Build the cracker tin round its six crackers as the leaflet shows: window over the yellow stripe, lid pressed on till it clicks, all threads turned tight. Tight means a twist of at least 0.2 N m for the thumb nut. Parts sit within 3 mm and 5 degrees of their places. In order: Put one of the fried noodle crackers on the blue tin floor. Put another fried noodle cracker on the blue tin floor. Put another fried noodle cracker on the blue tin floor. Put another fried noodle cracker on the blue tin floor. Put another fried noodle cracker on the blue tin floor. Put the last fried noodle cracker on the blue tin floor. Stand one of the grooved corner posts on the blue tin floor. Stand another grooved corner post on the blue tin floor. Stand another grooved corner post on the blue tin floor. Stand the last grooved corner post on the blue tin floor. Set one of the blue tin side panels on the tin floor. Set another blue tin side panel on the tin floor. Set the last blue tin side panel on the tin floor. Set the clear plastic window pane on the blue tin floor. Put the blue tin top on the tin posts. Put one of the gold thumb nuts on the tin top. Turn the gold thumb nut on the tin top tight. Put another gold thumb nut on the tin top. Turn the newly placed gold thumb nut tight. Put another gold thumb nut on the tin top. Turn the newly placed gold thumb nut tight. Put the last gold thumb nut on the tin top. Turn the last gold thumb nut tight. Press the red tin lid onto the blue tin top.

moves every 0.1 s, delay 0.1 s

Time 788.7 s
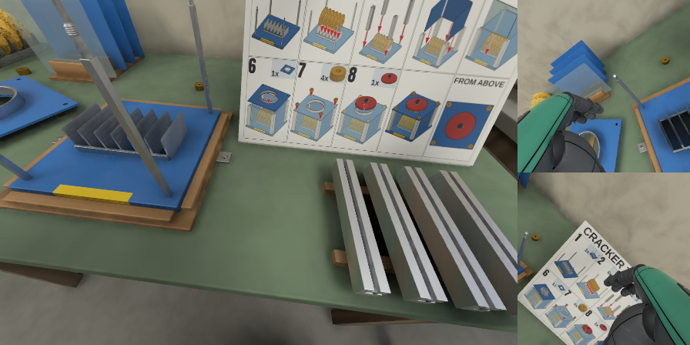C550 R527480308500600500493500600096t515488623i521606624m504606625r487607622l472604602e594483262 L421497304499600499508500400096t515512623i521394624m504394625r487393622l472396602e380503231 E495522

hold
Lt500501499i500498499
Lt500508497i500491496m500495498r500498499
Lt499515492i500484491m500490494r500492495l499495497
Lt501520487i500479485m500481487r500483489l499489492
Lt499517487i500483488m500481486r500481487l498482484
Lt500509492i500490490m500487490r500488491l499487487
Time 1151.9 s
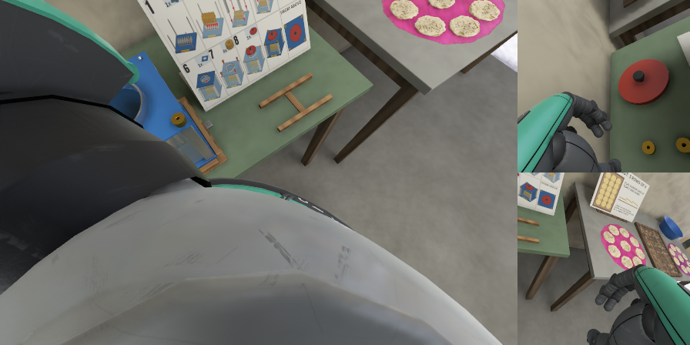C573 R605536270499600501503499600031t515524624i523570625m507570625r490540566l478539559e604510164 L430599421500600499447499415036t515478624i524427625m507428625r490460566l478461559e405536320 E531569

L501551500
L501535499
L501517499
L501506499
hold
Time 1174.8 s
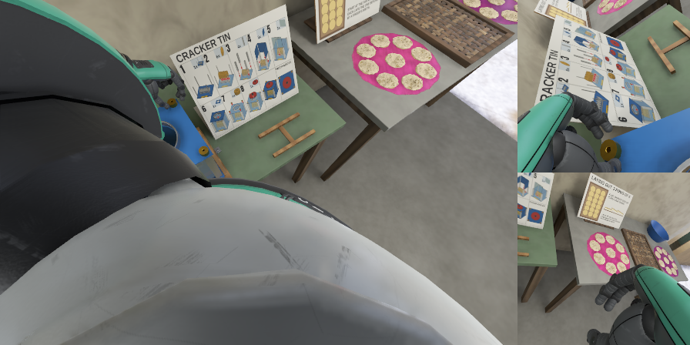C569 R612537276499600501507499600031t515524624i523570625m507570625r490540566l478539559e609513171 L437607350501600498429499429035t516480625i524430625m506430625r490460566l480465559e395490294 E531569

L499500515
L503500516
L509500513
L513500508
L515499501500499500500
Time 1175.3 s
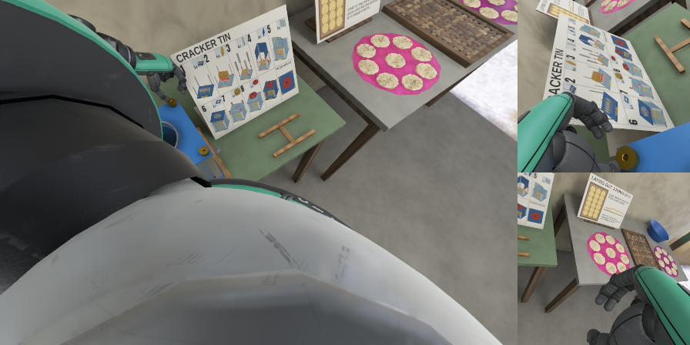C569 R612537275499600501507499600031t515524624i523570625m507570625r490540566l478539559e609513170 L439608356501600498429499429033t513478624i524430625m506430625r490460566l480465559e397490299 E531569

L514499496
L512499490
L509500486
L503500484
L498501484
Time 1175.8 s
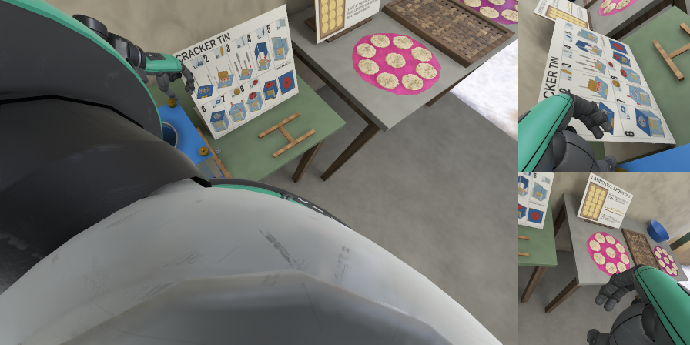C569 R612537275499600501507499600031t515524624i523570625m507570625r490540566l478539559e609513170 L444607353501600498429500429026t512471623i524430625m506430625r490460566l480465559e395491296 E531569

L491501487
L486501491
L483501497
L482501502
L484501502
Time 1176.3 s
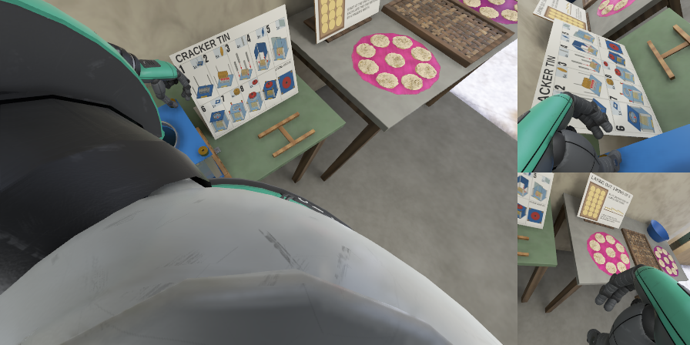C569 R612537276499600501507499600031t515524624i523570625m507570625r490540566l478539559e608513171 L440607349502600498430500429025t523470623i524430625m506430625r490460566l480465559e394491293 E531569

L485502499
L488502499
hold
hold
hold
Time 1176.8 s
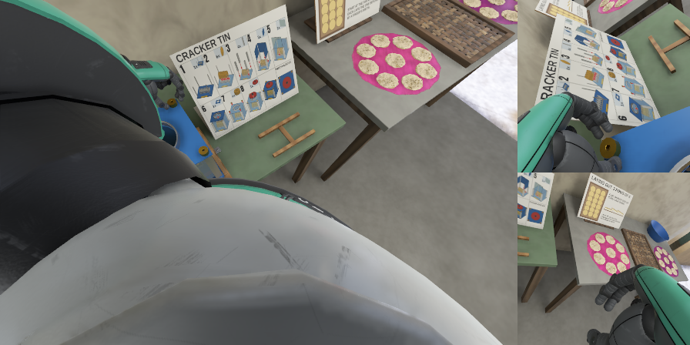C569 R612537276499600501507499600031t515524624i523570625m507570625r490540566l478539559e609513170 L436608348501600498430500429031t516476624i524430625m506430625r490460566l480465559e394490292 E531569

hold
L500499500500493501500
L498499500500484500500
L498500500501474500500e477526467
L499500499501468500500
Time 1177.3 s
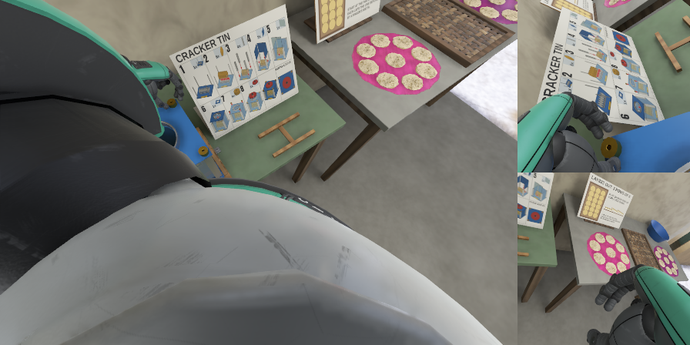C569 R612537275499600501507499600031t515524624i523570625m507570625r490540566l478539559e608513170 L436607348501600498440499420031t515476624i524430625m506430625r490460566l480465559e389495285 E531569

L500499500501471500500
L501499500500478500500
L501500501500488500500
hold
hold
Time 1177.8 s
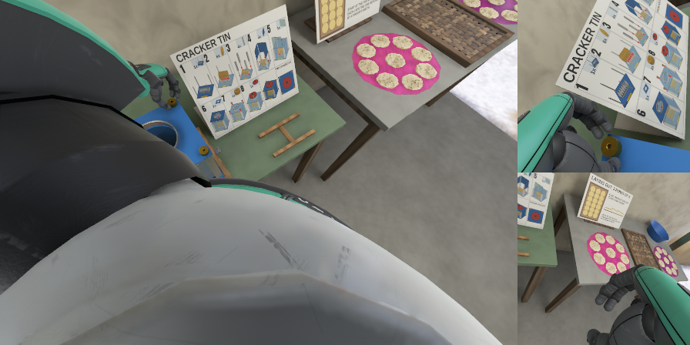C569 R612537276499600501507499600031t515524624i523570625m507570625r490540566l478539559e609513171 L436607349501600500474500403032t515476624i524430625m506430625r490460566l480465559e384504278 E531569

hold
hold
L499500499t500496500i500505500m500504500l499496501
hold
L500500500499501500500t500496500i500505500m500504500
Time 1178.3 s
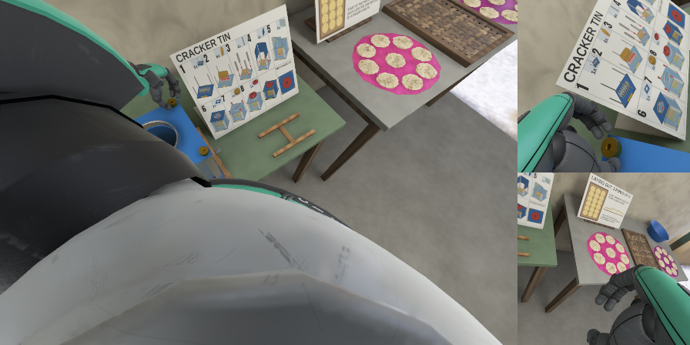C569 R612537276499600501507499600031t515524624i523570625m507570625r490540566l478539559e609513171 L436607349501600500474500403028t515475624i524432625m506432625r490460566l479463559e384504278 E531569

L500500500t500501500i500505500m500504500
L500500500500502500500i500505500m500504500
L500500500501503500500i500505500m500504500
L500500500500507500500i500500499m500505500
L500500500500513500500m500505500
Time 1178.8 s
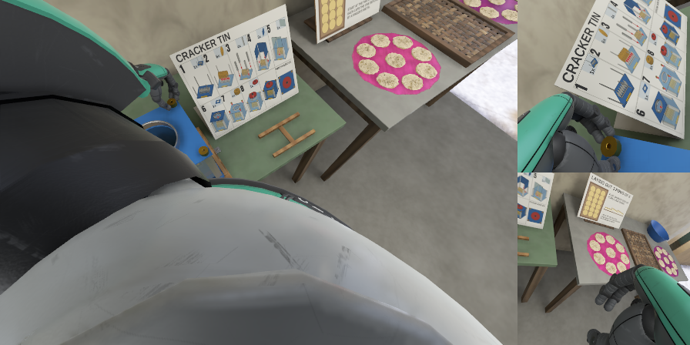C569 R612537275499600501507499600031t515524624i523570625m507570625r490540566l478539559e609513170 L436607349501600499469500405022t515476624i524438626m506439625r490460566l479461560e385503278 E531569

L499500500500521501500i500499500m500505500
L500500500500527500500t500495499i499503500m500501499l500500499
L501500500500531500500t501488498i499507499m500504498r500500497l500500498
L502500501500537500500t501481495i498511497m500507496l500500497
L502499500499545500500r500500497l501500497e531480544
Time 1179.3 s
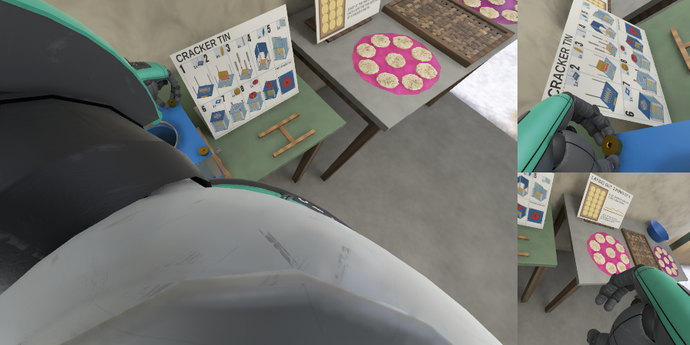C569 R612537275499600501507499600031t515524624i523570625m507570625r490540566l478539559e609513170 L436608349500600499434499425018t516473624i524438626m506442625r490460564l479461558e394490292 E531569

L502500498499551499500i499511497r500500497
L502500497498554499500t498482495i499512497r500500497l501499498
L501500496499554500500t496482495i499513496r500500497l500500498
L501500496499554500500t495480494i498513496m500505498r500500497l500500498
L501500495499554500500t499479493i497515494l500500498
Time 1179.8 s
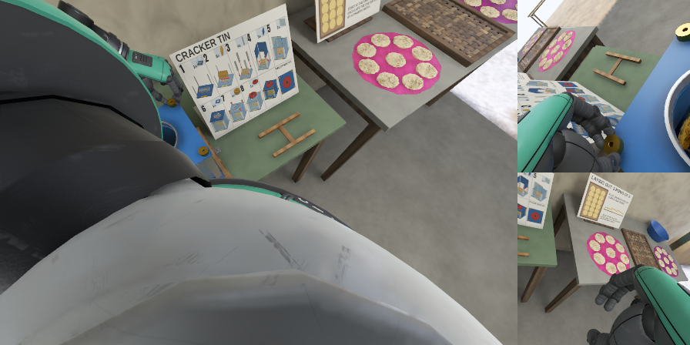C570 R612537275499600501507499600031t515524624i523570625m507570625r490540566l478539559e609513170 L436607348500600499401500513014t515471624i524437626m506447623r490460560l479461554e403491308 E531569

L500500494499554500500t501478493i497517494r500499497l500499498e511517525
L498500493499554500500t503480493i498518493l500499498e512515523
L497501494499554500500t504479493i497521493m500501501e514513522
L496501495499552501500t506481493i497522492r499499499l500499499
L495501495499548501500
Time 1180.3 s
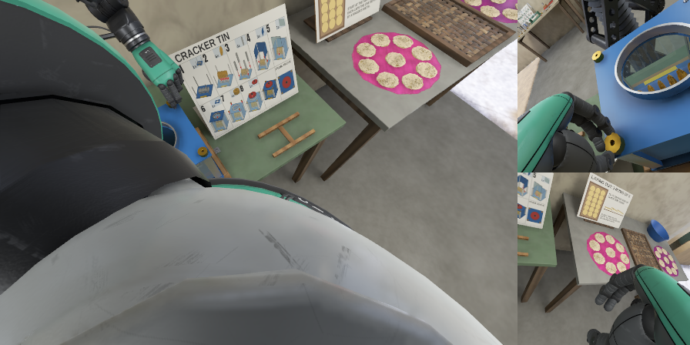C569 R612537275499600501507499600031t515524624i523570625m507570625r490540566l478539559e608513170 L436607348500600498450502587008t513467623i524436627m506451622r490459557l478459552e409498319 E531569

L494501496500535501500t505479493i497521493m500497502r499499499l500499499
L493501497500517501500i497519493r500498499
Li496523491m501495503
hold
hold
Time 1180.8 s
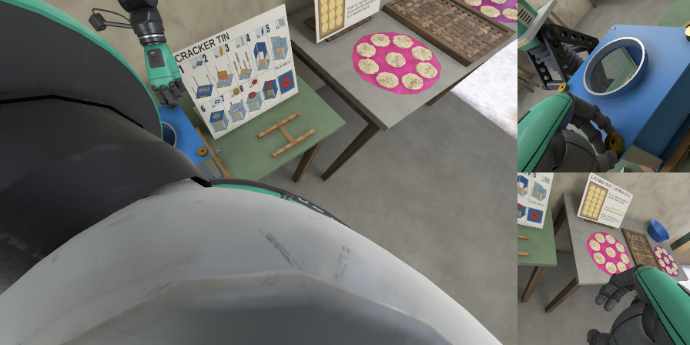C569 R612537275499600501507499600031t515524624i523570625m507570625r490540566l478539559e608513170 L436607348499600498478502598008t514468624i527436627m505453621r490457556l478458551e412498323 E531569

Lt503485495i495516495m500496502
L492501497500499501500t501495499i498505499m500499501
L492501497500496500500t500501500i500499500m500499500
L493502498500490500500t500501500i500499500m500498500
L493502498500477501500t500501500i500498500m500497501
L494501498500464501500t501502500i500497500m500496501
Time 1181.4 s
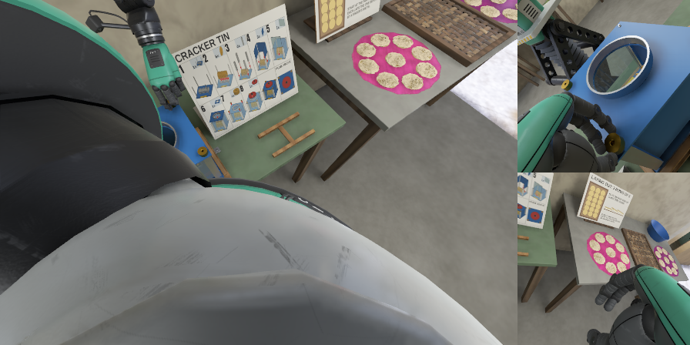C569 R612537275499600501507499600031t515524624i523570625m507570625r490540566l478539559e608513170 L435607348499600498465502593012t514470624i527434627m505452621r490457556l478458551e410499321 E531569

L494501498500457501500t501505500i499494499m500488502r500501502l500501501
L494502498500457500500t502509500i498495499m501479503r500502503l500501504e487491483
L495502497500463500500i498497499m502476503r500502507l500501503
L498500499500472500500t501502500i498500499m502481502r500500504l501501505
L500500501500484500500t500497500i499501499m501495501r500501503
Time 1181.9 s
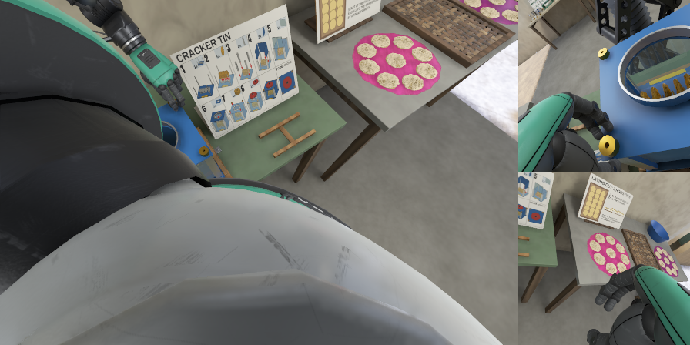C569 R612537276499600501507499600031t515524624i523570625m507570625r490540566l478539559e609513171 L435607347500600497414501552037t515479624i524430625m507424625r490458562l478460556e406495315 E531569

Lm500504501r500500502l500500503
L501500501l500500502
Lm500504500r500500502l500500502
Lr500500502
Lt500496500i500504500m500505500r500501502l501501501
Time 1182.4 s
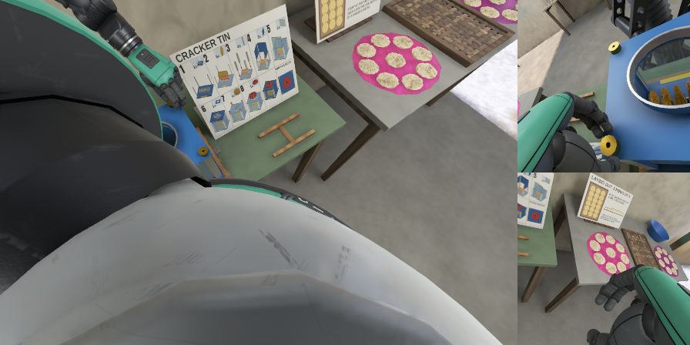C569 R612537275499600501507499600031t515524624i523570625m507570625r490540566l478539559e609513170 L435607347500600497413501550030t515476624i524430625m507430625r490459565l478460559e405495314 E531569

L501500499m500505500r500501502
L502500500t500496500m500505500
L502500500501501500500t500501500i500504500m500505500
Lm500505500
L500500500500502500500i500504500m500505500
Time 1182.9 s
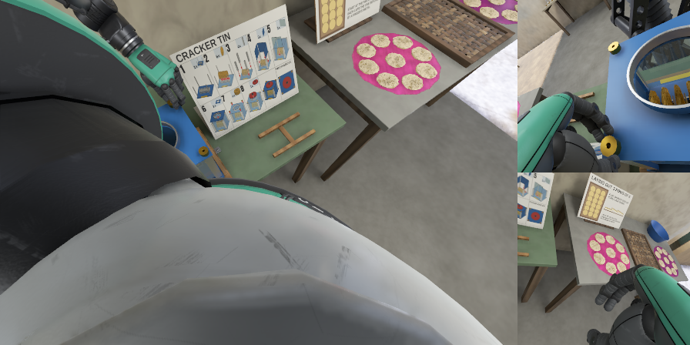C569 R612537275499600501507499600031t515524624i523570625m507570625r490540566l478539559e609513170 L436608347500600498414501550022t516475624i524437625m507438625r490460566l479461559e405495314 E531569

L500500500500505500500i500504500m500505500
L500500500500510500500i500504500m500501500
L500500500500519500500i499500500m500501500
L499500500499529500500t500488498i499503499m499505498r500500499l500500499
L499500499500536500500t501477494i498509497m499510496r500500497l500500498
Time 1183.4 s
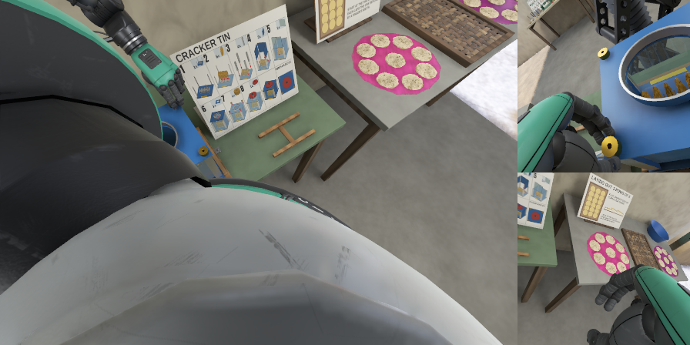C569 R612537275499600501507499600031t515524624i523570625m507570625r490540566l478539559e609513170 L435607347500600498434502575018t516473624i524438625m506441625r490460566l479461559e406497316 E531569

L499500499500539501500t502471490i498514495m499513493l501500497
L499500499500538501500t501478492i498513495m500511494r500500497e516502515
L498500499499535501500t499476491i498515495r500500497l501499497
L498500499499527500500t496475491i498516494m500510495r500500497
L497500499500514500500t493475491r500500497l500500498
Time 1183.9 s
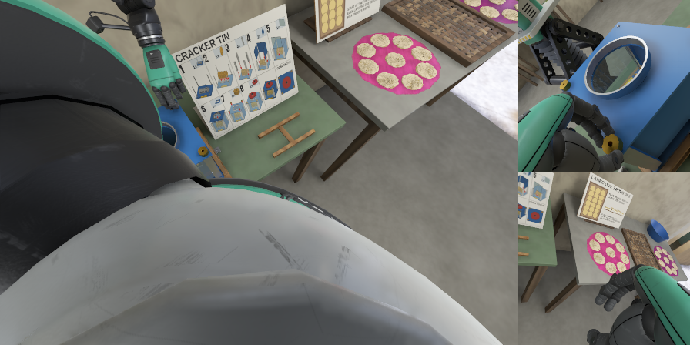C569 R612537275499600501507499600031t515524624i523570625m507570625r490540566l478539559e608513170 L435607347499600497484502599015t523471624i524437625m506445624r490460561l479460555e412499323 E531569

Lt491475491m500508496r500500497l500500498
hold
Lt489475490r500499498l500499498
Lt492481494i498512496m500505497
Lt497493499i499504499m500502499r500500501l500500501
Lt500501500i500499500m500499500
Lt500501500i500499500m500498500
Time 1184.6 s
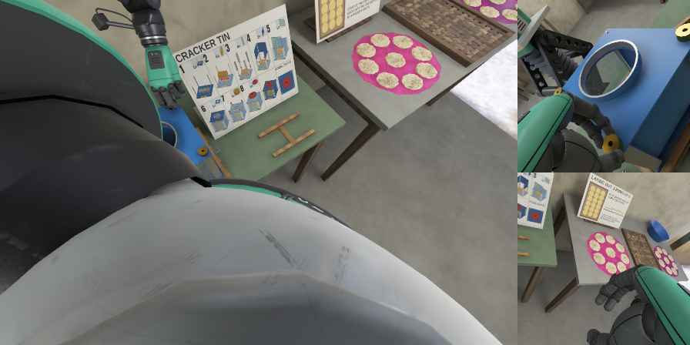C569 R612537275499600501507499600031t515524624i523570625m507570625r490540566l478539559e608513170 L435607347499600498485502599016t524472624i524436626m505444624r491460559l479460553e413499323 E531569

L497500499t500502500i500498500m500498500
Lt499502500i500498500m500498500
Lt498505500i500494500m501493500r500500501l500500501
Lt495506500i500493500m501486500r500500503l500501502
L499500500500500500500t494503500i500493500m501485500r500500504l501502503
